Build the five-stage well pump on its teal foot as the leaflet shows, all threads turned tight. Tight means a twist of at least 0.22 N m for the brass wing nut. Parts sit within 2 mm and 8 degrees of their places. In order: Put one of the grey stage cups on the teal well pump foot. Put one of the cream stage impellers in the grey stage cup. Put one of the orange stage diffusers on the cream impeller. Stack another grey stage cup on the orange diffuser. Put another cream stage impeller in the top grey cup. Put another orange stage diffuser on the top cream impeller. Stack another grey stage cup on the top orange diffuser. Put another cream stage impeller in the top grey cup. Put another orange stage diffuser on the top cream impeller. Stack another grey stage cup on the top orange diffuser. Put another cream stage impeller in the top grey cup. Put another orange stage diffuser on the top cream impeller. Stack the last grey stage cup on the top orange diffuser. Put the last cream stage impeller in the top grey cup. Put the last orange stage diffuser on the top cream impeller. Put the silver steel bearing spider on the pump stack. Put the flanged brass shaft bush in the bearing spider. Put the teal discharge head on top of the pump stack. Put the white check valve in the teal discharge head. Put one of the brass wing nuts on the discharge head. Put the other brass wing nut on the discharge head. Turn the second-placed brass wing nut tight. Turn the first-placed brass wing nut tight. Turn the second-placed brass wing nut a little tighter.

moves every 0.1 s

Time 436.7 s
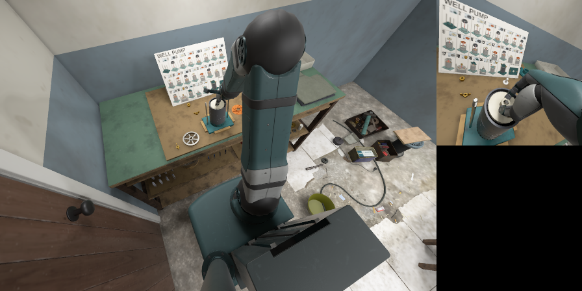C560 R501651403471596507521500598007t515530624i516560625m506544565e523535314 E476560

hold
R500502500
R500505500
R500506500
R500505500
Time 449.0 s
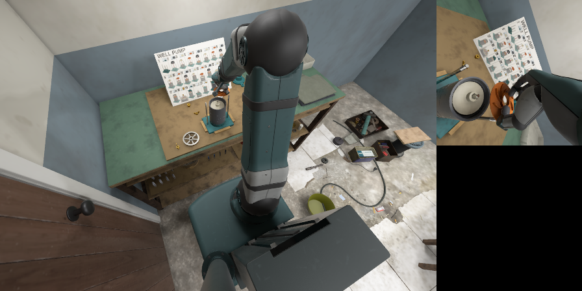C560 R506640410528594520443500582016t517523606i518564608m506544567e523533311 E476560

R483512475499496500500t499502500i500496498
R492512489
R497510497
R498507499t500501499i500497498
R499503499500500500500
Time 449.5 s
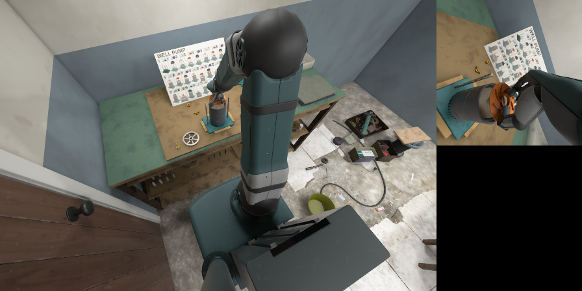C560 R502645403527594521440500580016t516524607i518564608m506544567e522533310 E476560

hold
R500500500
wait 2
R500505502501501501500
R501510504502501501500
R501515503
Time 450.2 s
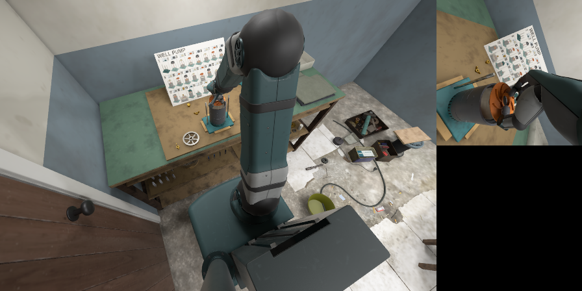C560 R502648404527594522440498580016t516524607i518564608m506544567e521534312 E476560

R500518501
R500515500
R500511500
R500506500
R500504500
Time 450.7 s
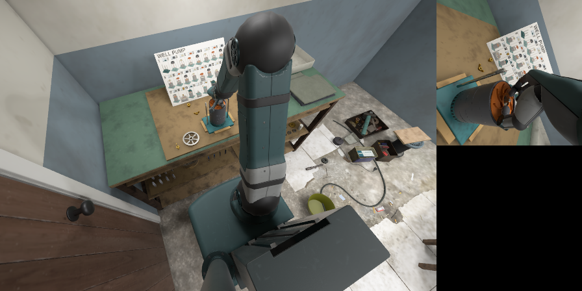C560 R502654404527594522440498580016t516523607i518564607m506544567e520536316 E476560

R500503500
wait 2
Ri500499500
Rt501500500i500499500
Rt500498500i500502500
Rt499495501i499504500
Rt498492501i499511500m500500502
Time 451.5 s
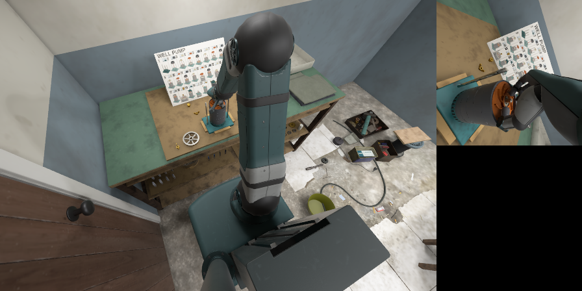C560 R502655404527594522440498580020t516521607i517567607m506544568e520537317 E476560

Rt498493500i499510500m500499504
Ri499508500m500499505
Rt501498499i499502500m500500504
Rt502502499m500500503
Rt501501500i500499500
R500497500t501505499i501495499m500500499
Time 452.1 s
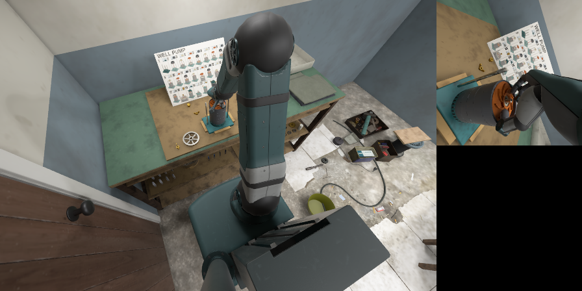C560 R502655404527594522440498580028t516517607i516575607m506543574e520537317 E476560

R500493500t501508499i501492498m500500497
R500488500t501501500i500501501m500500501
R500484500t500499500i499504501
R500484501
R500487500
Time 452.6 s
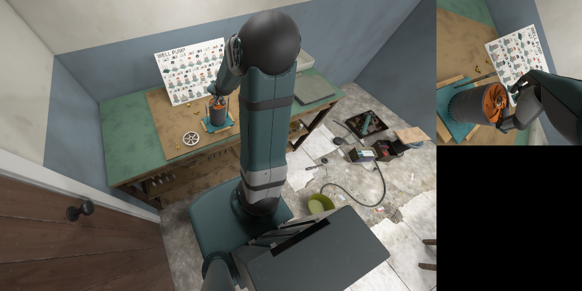C560 R502649404527594522440498580025t516519606i516575608m506543574e521534313 E476560

R500491500
R500495500
R500498500
R500499500
hold
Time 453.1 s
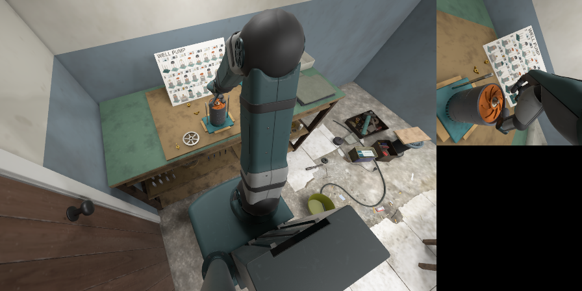C560 R502646404527594522440498580025t516519606i516575608m506543574e521533311 E476560

hold
hold
R501507499
R501514498499500499500
R501518497
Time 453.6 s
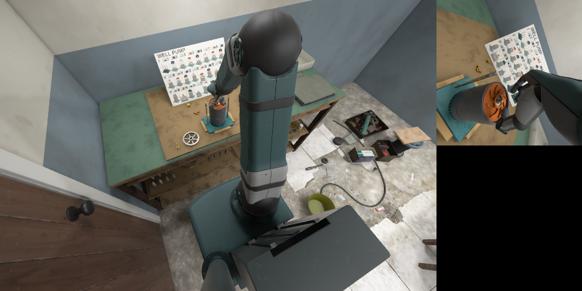C560 R502650404527594521440499580025t516519606i516575608m506543574e521534313 E476560

R500516498499499499500
R500513498
R500508500500500500500
R500505500
hold
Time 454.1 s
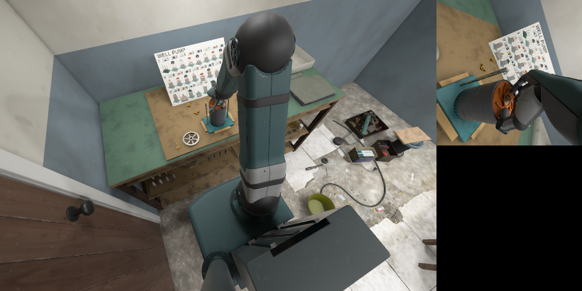C560 R502655403527594521440500580025t516519606i516575608m506543574e520536316 E476560

R500501500
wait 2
Rt501505500i501495500
hold
Rt501504500i501495500
Ri500495500
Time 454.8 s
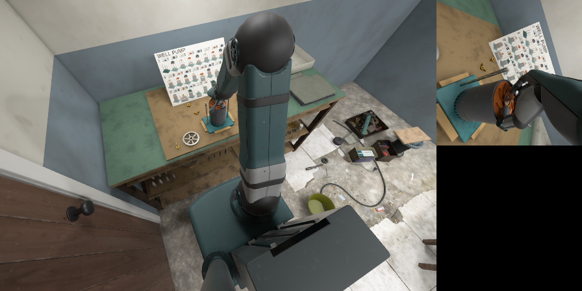C560 R502655403527594521440500580019t517523606i517571607m506543574e520536316 E476560

Ri500495500
Rt500502500
Rt500503500i500501500
Rt501504500
Rt500500499i500497499m500500499
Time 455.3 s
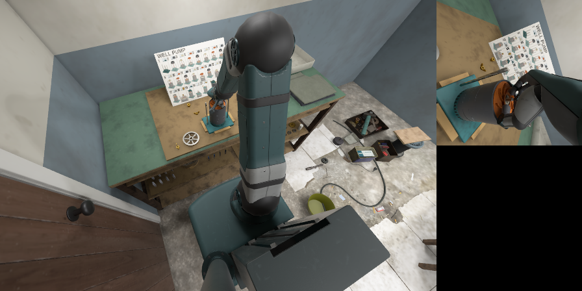C560 R502655403527594521440500580015t517526606i517569608m506543574e520536316 E476560

Rm500500497
Rt500500499
Rt500501500m500500497
Rm500500497
Rm500500497
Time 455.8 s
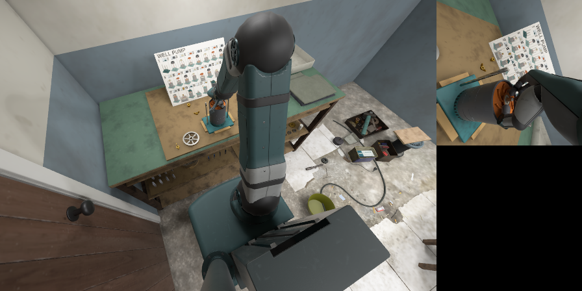C560 R502655403527594521440500580015t517525606i517566608m506543570e520536316 E476560

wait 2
R501500500
hold
R502500500
R501501500
R501501500
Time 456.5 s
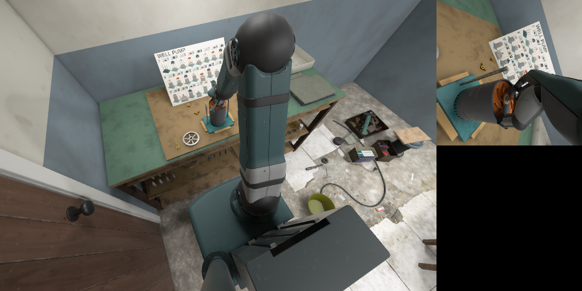C560 R503655403528594521440500580014t517525606i517567608m506543569e520536317 E476560

hold
hold
Ri500499500
Ri500499500
Rt500498500i500502500
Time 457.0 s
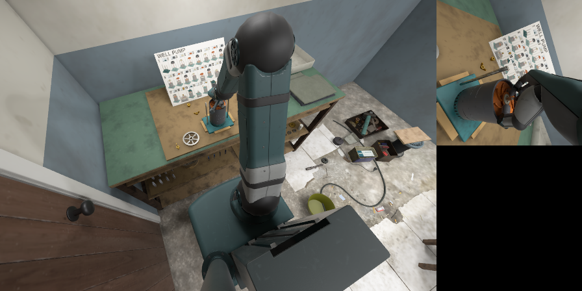C560 R503655403528594521440500580014t517526606i517567608m506543569e520536317 E476560

Rt499495501i499505499
Rt499492501i499509500m500500501
Rt499495500i499507500m500500503
Rm500500504
Rm500500504
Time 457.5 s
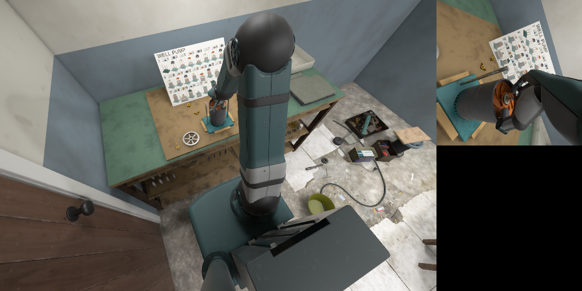C560 R503655403528594521440500580025t516519606i516575608m506543572e520536317 E476560

Rm500500503
hold
R500497500
R500493500
R500489500
R500485500
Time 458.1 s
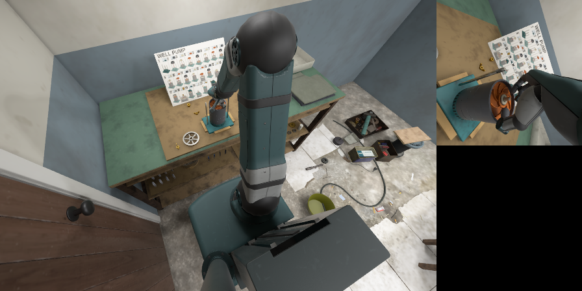C560 R503653403528594521440500580025t516519606i516575608m506543574e521535315 E476560

R500484500
R501486500
R501491500
R500495500
R500498500
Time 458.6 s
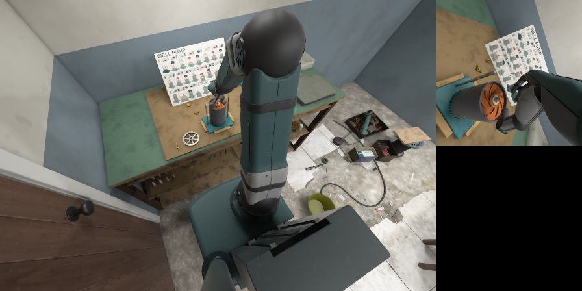C560 R503647403528594521440500580025t516519606i516575608m506543574e522533311 E476560

R500499500
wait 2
Rt501499501i500501502m500500501
Rt501495508i500507510m499501511
Rt502485516i501519517m498514535
Rt499476516i502523514m498537547
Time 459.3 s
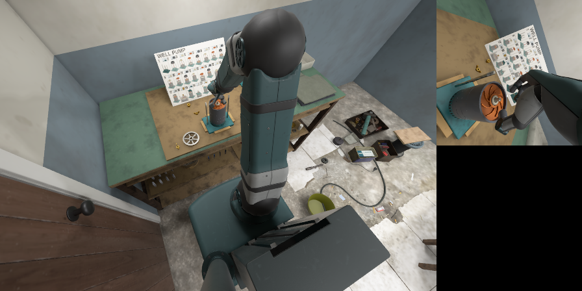C560 R503647403528594521440500580035t517514614i516584618m505544587e522533311 E476560

Rt498476509i504519507m499558539
Rt500484502i504509501m500545518
Rt499493499i503506499m500531503
Rt499496499i502503499m500513499
hold
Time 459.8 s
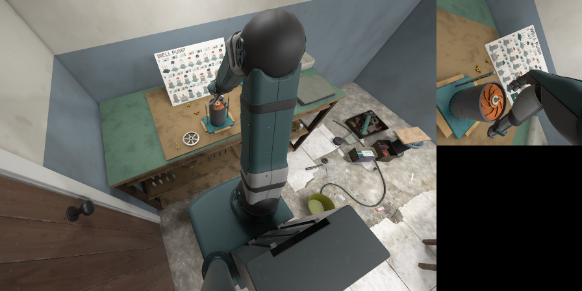C560 R503647403528594521440500580096t516490623i521605624m504604625e522533311 E476560

hold
hold
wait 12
R494501495499501502500
R486503488498501504500
R475506479497502506500
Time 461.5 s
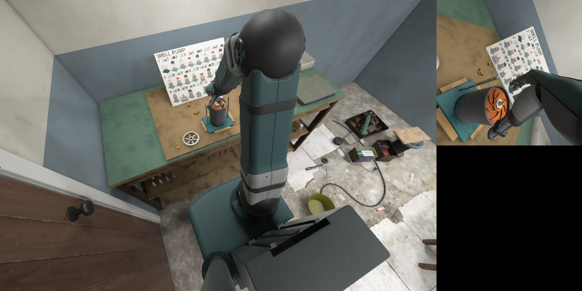C560 R500647401525595520441499581096t515488623i521606624m504606625e521533310 E476560

R466509472496502508500
R461515469495502509500
R460520468494502509500
R461527469494502508500
R462531471494502508500
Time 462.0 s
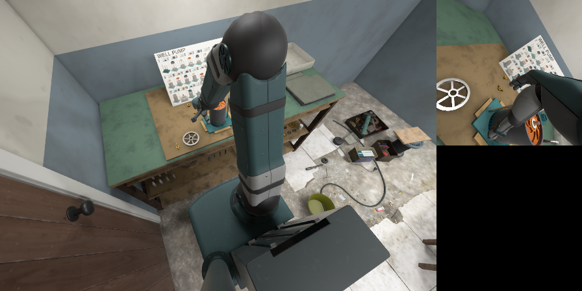C560 R480658384511599509444498583096t515488623i521606624m504606625e515534309 E476560

R464536472494501507500
R466538474495501507500
R470540476495501506500
R474540479496501505500
R483532486497500503500
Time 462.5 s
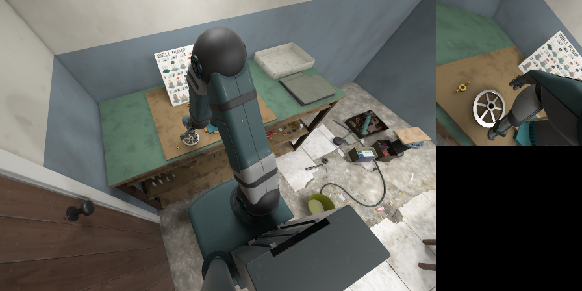C560 R465678372501600501446500584096t515488623i521606624m504606625e503543320 E476560

R492521493
R497511498
R499506499
R499503500
hold
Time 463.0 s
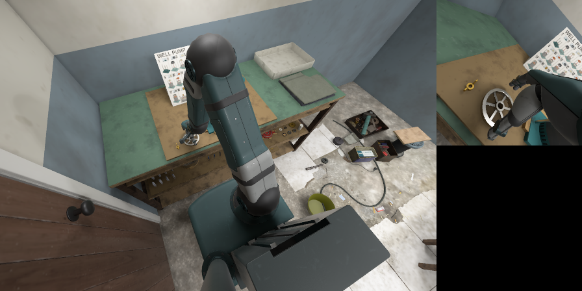C560 R464682371500600500446500584096t515488623i521606624m504606625e499547323 E476560

hold
R500500500
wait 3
R500505500
R500511500
R500514501
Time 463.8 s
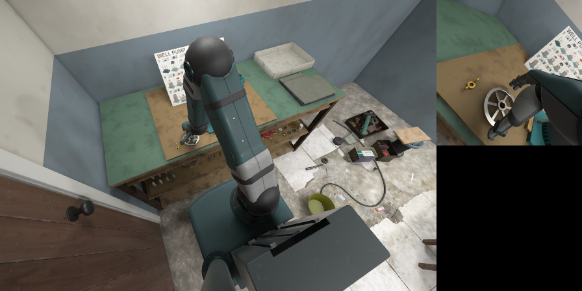C560 R463685371500600500446500584096t515488623i521606624m504606625e498549325 E476560

R501515501
R501512500
R500509500
R500504500
R500502500
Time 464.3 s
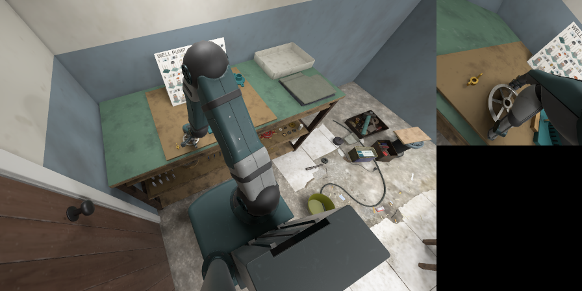C560 R463690371500600500446500584096t515488623i521606624m504606625e496553328 E476560

hold
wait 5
Rt500510501i500491501m500495500
hold
Rt500509501i500492501m500495500
Rt500502500m500495500
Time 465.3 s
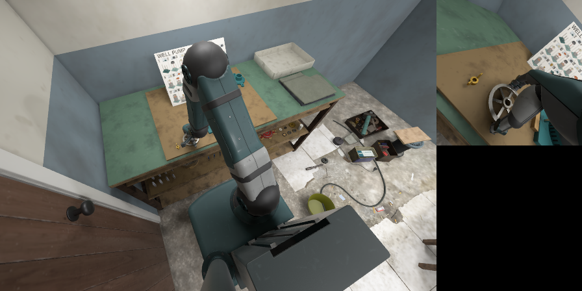C560 R463690371500600500446500584089t515496624i521598625m504601625e495553328 E476560

Ri500499500m500495500
Rm500495500
Rt500504501i500498501m500499500
Rt500509501i500495501m500499500
Rt500513501i500492501m500498500
Rt500515501i500491501m500496500
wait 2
R500491500t501513501
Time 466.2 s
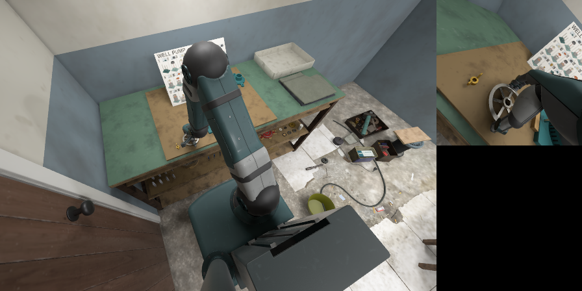C560 R463690371500600500446500584085t515497624i522597625m504599625e495553328 E476560

R502481500500501500500
R508467501500502500500
R515457502500504500500
R521450504500505500500
R525449504500506500500
